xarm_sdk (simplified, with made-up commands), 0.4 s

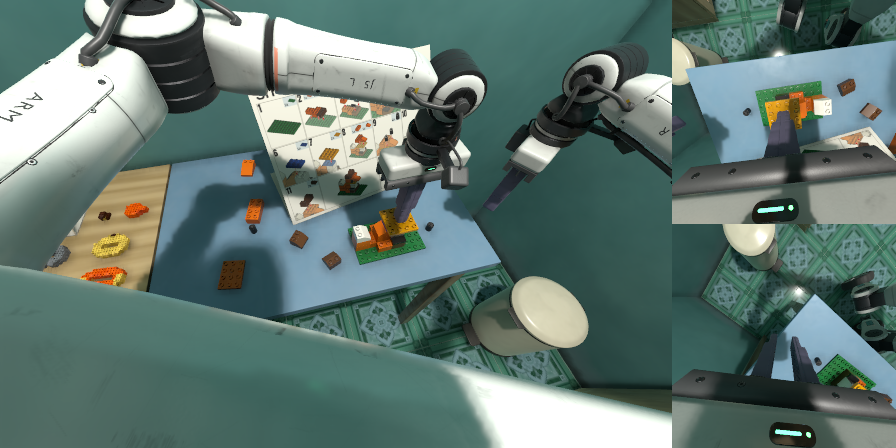R 540 -255 89, 0 0 -100, -83 56 0, 26. L 450 -56 97, 0 0 -100, -45 89 0, 0. Head 12 57. Camera 138 15 509, 53 11 -84, 21 -98 0
right.set_servo_cartesian([539.8, -255.0, 88.5, -179.9, -0.1, -123.8])
right.set_gripper_position(170)
left.set_servo_cartesian([450.0, -56.0, 96.9, 180.0, 0.1, -153.3])
left.set_gripper_position(0)
head.move(12.0, 57.0)

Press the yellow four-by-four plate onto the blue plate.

right.set_servo_cartesian([539.8, -254.9, 88.1, -179.9, -0.1, -123.8])
left.set_servo_cartesian([449.4, -56.0, 83.9, 180.0, 0.1, -153.3])
left.set_gripper_position(5)
